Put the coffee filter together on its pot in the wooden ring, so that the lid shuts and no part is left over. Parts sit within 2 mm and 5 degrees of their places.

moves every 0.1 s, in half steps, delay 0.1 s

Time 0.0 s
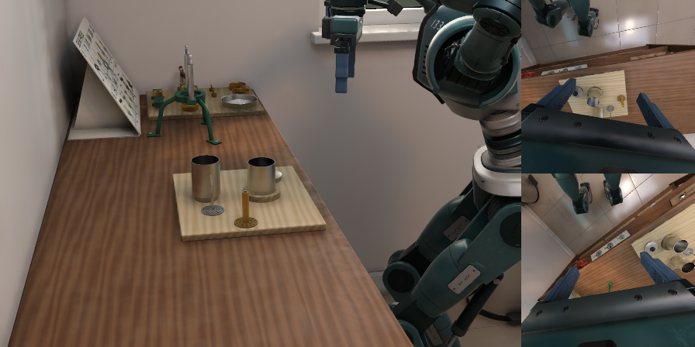C521 R546574652500600499475499403110e577530721 L541583573500600499475499403110e596538521

hold
B500500495
B500500482
B500500464
B500500448
B500500438
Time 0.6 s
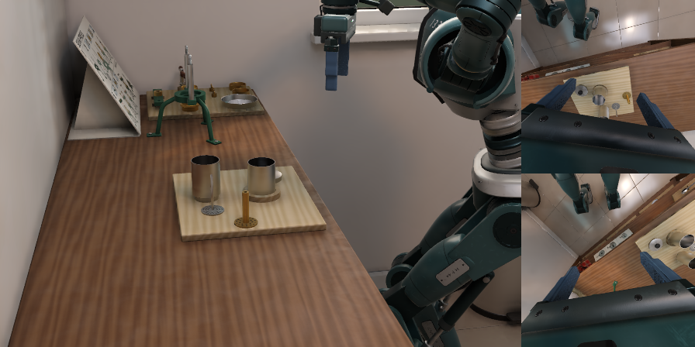C521 R547574658500600500468500405110e581530723 L537583579500600500468499405110e590538523

B500500432
B500500433
B500500439
B500500449
B500500465
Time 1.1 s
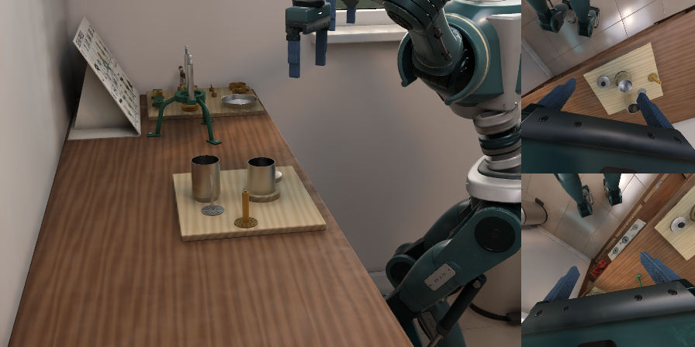C521 R554574678500600499447499415110e601530733 L525583603500600499447499415110e564538536

B500500483
hold
hold
hold
hold
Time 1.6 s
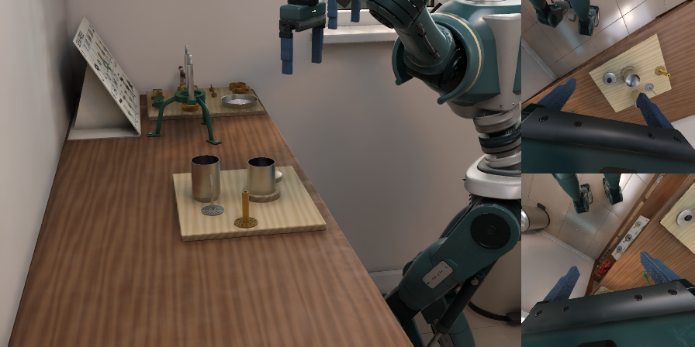C521 R555574681500600499443499418110e608530735 L523583608500600500443499418110e557538541

L490504497500502500468
L478512491500506500500
L457522483500512500500
L437530477500516500500
L423536471500520500500
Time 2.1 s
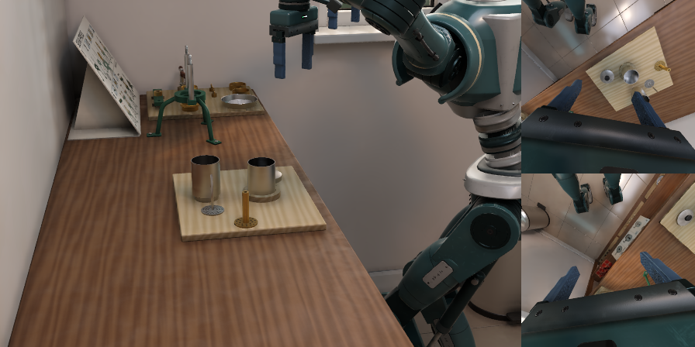C521 R555573681500600500443499418110e607530735 L517586605499600500439499421086e555541541

L413542468500524500500
L409544466500524500500
L409544466500524500500
L409544466501524502500
L410544468501524502500
